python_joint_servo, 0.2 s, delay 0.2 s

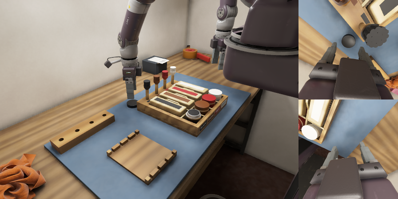R joints 24 36 32 115 0 -4 -68, 313 -299 953, 1 0 -100, 70 -71 1, 70. L joints -16 74 17 54 0 36 -127, 540 52 880, 0 0 -100, -60 80 0, 71. Torso joints 871. Base. Camera -7 579 1276, 56 -66 -50, -77 -64 -2
right.servo_j([0.412, 0.626, 0.562, 2.014, -0.007, -0.074, -1.188])
right.gripper.move(0.070)
left.servo_j([-0.277, 1.285, 0.293, 0.936, -0.001, 0.630, -2.221])
left.gripper.move(0.071)
torso.move(0.871)
base.move(0.000, 0.000, 0.000)

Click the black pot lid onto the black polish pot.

right.servo_j([0.412, 0.626, 0.562, 2.014, -0.009, -0.073, -1.185])
left.servo_j([-0.274, 1.347, 0.284, 0.892, 0.000, 0.621, -2.224])
